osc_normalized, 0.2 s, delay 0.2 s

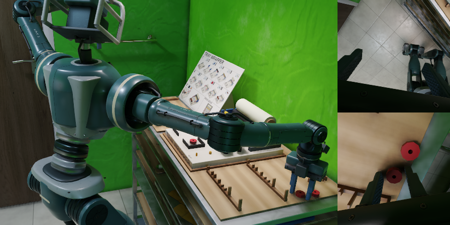R 321 -674 24, 0 0 -100, 0 -100 0, 40. L 357 412 328, 0 0 -100, 0 -100 0, 110. Base. Camera -633 -933 640, 71 60 -37, 66 -75 3

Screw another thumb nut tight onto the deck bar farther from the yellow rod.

[0.000, 0.000, 0.000, 0.000, 0.000, 0.000, 0.71, 0.000, 0.000, 0.000, 0.000, 0.000, 0.000, -1.00, 0.000, 0.000, 0.000]
